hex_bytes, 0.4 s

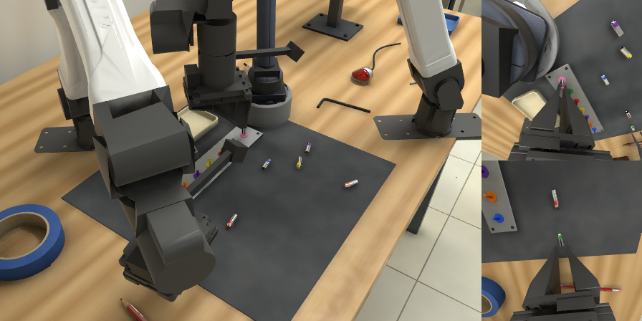R -50 504 391, 8 99 14, 88 -1 -48, 18. L 8 494 654, -2 100 1, 24 2 -97, 7. Camera 530, 1 67 75, 100 -1 0

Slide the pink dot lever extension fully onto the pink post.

800800800800800800C358018008298017F2801FFF
